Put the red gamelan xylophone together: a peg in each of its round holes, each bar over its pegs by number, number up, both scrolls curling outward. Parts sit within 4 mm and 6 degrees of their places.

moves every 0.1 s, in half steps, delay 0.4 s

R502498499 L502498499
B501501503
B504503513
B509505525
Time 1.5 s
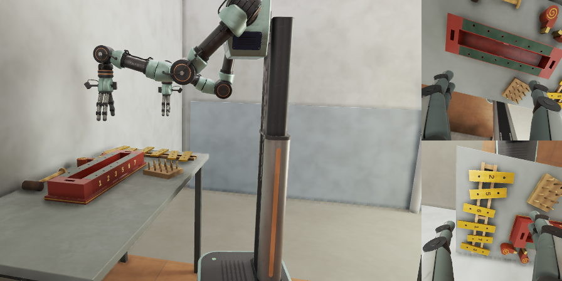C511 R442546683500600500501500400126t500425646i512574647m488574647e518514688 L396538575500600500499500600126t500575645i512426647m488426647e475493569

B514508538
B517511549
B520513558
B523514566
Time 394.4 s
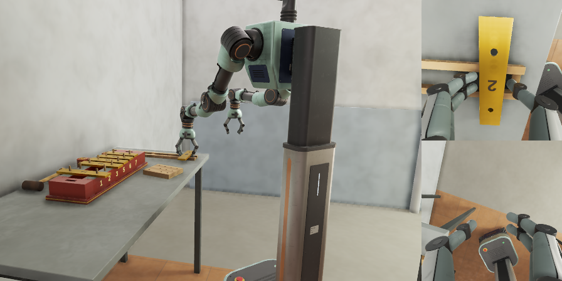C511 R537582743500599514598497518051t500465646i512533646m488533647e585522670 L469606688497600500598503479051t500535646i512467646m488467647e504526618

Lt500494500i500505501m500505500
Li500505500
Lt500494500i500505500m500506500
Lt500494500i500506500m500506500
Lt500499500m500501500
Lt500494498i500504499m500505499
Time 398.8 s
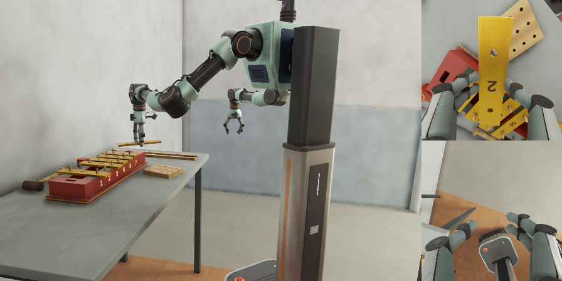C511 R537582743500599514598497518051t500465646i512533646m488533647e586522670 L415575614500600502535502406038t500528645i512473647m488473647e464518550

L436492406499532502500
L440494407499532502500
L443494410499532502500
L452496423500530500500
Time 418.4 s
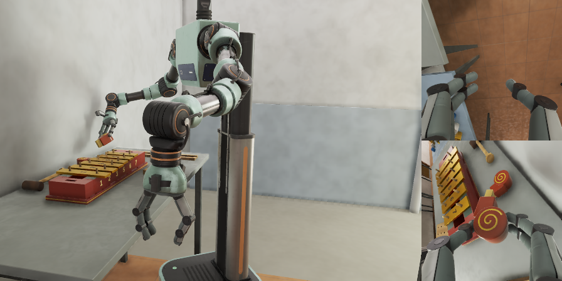C511 R365576667505576436435551556047t500468645i512530647m488535647e439512717 L476576403496600498593503462049t500534646i512468646m488468647e512504474

R534468485518526461500
R538476484518526461500
R543482482518526461500
R548488479518526461500
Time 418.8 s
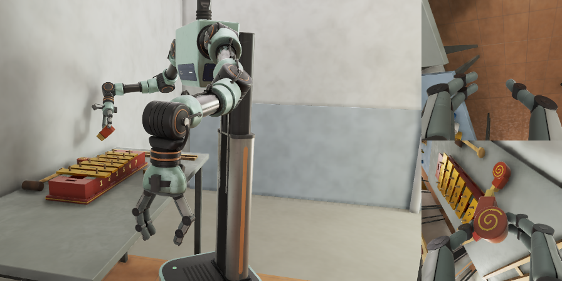C511 R369565665516581444463557573047t500468645i512530647m488535647e436508719 L475576403496600498593503462049t500534646i512468646m488468647e512504474

R551492478518526461500
R553496476518526461500
R554500479518526461500
R550504479517526463500
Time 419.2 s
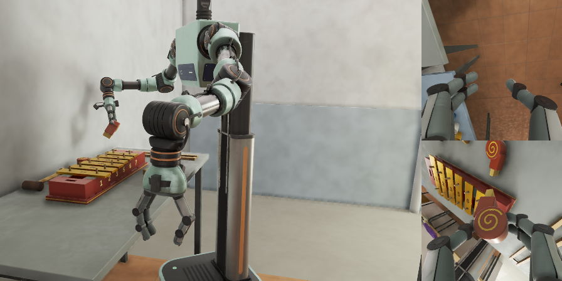C511 R378561661529582451494553585047t500468645i512530647m488535647e436510717 L476576403496600498593503462049t500534646i512468646m488468647e512504474

R543508482517524465500
R538512486514520469500
R530514490509514478500
R526524491505508489500
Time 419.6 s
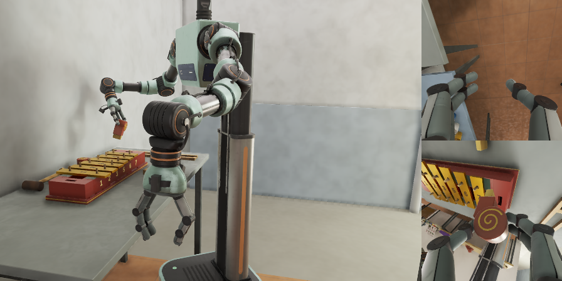C511 R389561656542578455524539589047t500468645i512530647m488535647e437515714 L476576403496600498593503462049t500534646i512468646m488468647e512504474

R523534492
R516536494
R506532500
R501520502
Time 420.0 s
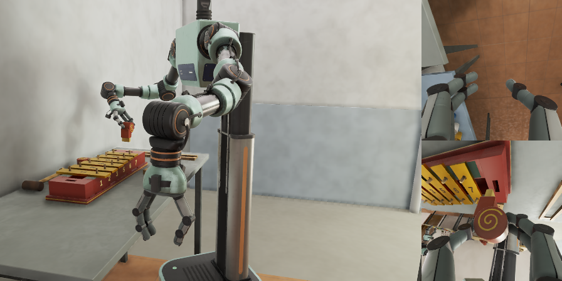C511 R396564653552573455542524588047t500468645i512530647m488535647e440521710 L476577402496600498593503462049t500534646i512468646m488468647e512504474

R499506502
hold
hold
hold
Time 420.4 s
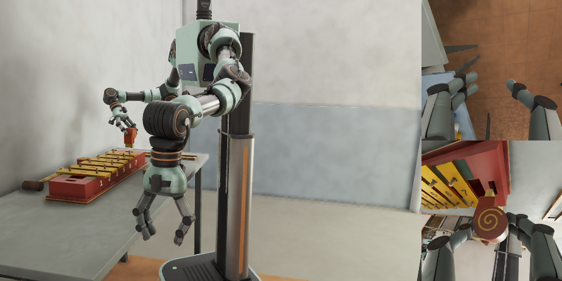C511 R399571652552573455543523587047t500468645i512530647m488535647e442524708 L476576403496600498593503462049t500534646i512468646m488468647e512504474

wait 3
R502504501500498500500
R502510501498496499500
R500512500
R500510500498496499500
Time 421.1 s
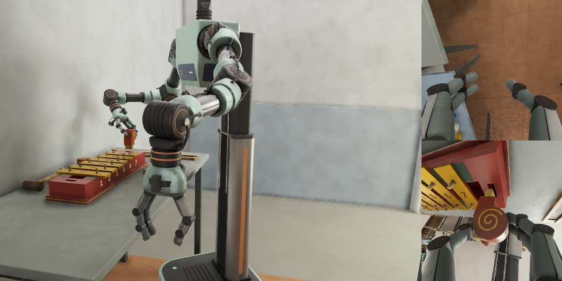C511 R398572652552573455543523587047t500468645i512530647m488535647e442524707 L476577403496600498593503462049t500534646i512468646m488468647e512504474

R499508502
R499506502
R501504502499500502500
R502504501
